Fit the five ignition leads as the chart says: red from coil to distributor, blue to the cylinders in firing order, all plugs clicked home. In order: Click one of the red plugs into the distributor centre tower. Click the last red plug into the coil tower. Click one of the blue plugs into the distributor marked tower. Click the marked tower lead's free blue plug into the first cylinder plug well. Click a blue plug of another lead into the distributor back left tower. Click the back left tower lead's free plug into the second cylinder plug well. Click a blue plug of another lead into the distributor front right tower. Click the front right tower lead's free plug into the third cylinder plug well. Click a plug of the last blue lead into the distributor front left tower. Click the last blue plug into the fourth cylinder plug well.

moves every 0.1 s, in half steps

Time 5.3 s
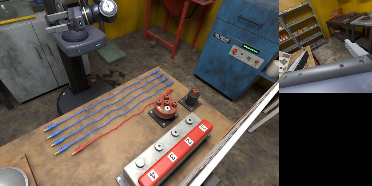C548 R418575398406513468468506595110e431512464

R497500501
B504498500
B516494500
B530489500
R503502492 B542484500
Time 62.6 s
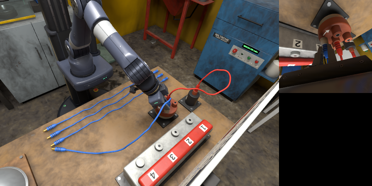C548 R539636353559581500497502600014e454561414

R497526501
R497532501
R498500499501500503500
hold
hold
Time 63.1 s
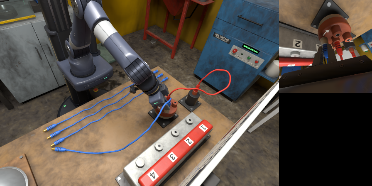C548 R539636353558581501497501600014e454561414

hold
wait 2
R498502499499500502512
hold
R497500501
hold
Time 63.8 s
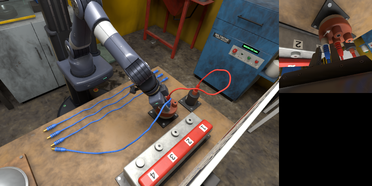C548 R538637353558582500497502600026e454561414

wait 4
R499498502
hold
hold
R482492503
R464486505
R451484507
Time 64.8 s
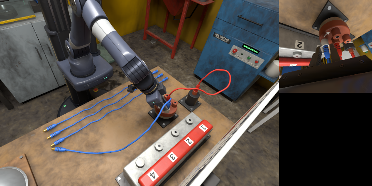C548 R535635353558582500497502600026e452559416

R448488512
R442490513497502501500
R438492516492502502500
R435494513482504505500
R434498511475506510500
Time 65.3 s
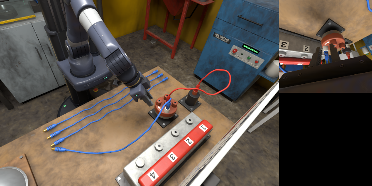C548 R519633356556582493499509600026e442552424

R434500508470508514500
R432502502469508519500
R432502495470508521500
R434502489471508524500
R431502485474508526500
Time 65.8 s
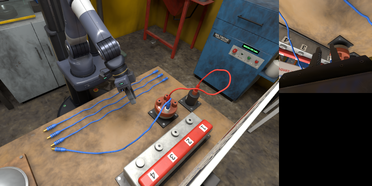C548 R501633356540585466502537593026e433546438

R432504481477506528500
R432506476480508532500
R434506470481508533500
R435506468484508533500
R436506467488508535500
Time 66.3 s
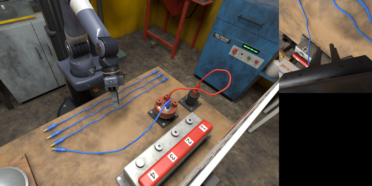C548 R483635350513584448495553585026e431546440

R437508465489508536500
R439508462491510537500
R439508462495510537500
R442510461498510537500
R442512461500510538500
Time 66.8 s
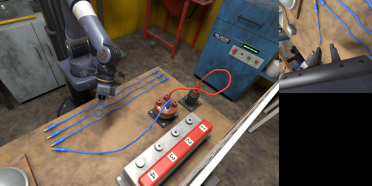C548 R466637339480580443483554582026e436548433

R445512460503510537500
R448512463507510535500
R450512464509510534500
R451512465511510535500
R455514467513510532500
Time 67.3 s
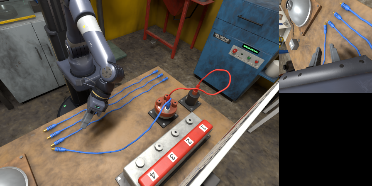C548 R452640329450572452475541588026e443555418

R458516469516512531500
R460516473519512531500
R467518477521512527500
R471518479523512524500
R475520484524512522500
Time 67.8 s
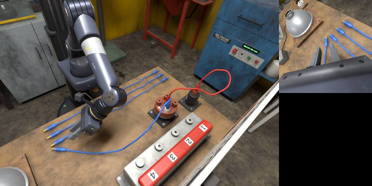C548 R442645322427563472477517596026e450567402

R479522489523512519500
R481524493519510514500
R486522496511506509500
R493512500504502505500
hold
